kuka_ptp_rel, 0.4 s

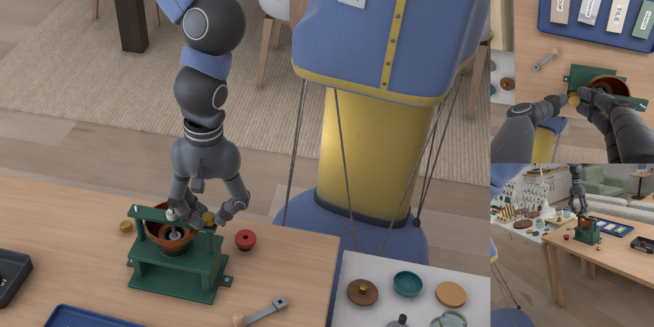R joints 126 26 -128 110 -60 24 -115, 727 -119 182, 0 1 -100, 25 -97 -1, 14, tips 0 -18 176, 15 18 177, -15 18 177. Torso joints 582. Camera 1332 227 925, -68 -31 -67, -41 91 0

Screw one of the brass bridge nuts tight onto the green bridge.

PTP_REL {A1 -3.17, A2 1.78, A3 4.62, A4 -0.62, A5 -4.72, A6 -1.76, A7 41.38}
GRIP(0.1)
SET_thumb({thumb_x 0.0, thumb_y 1.6, thumb_z -1.0})
SET_index({index_x 0.0, index_y -1.6, index_z -0.3})
SET_middle({middle_x 0.0, middle_y -1.6, middle_z -0.4})
SET_torso({t1 1.1})
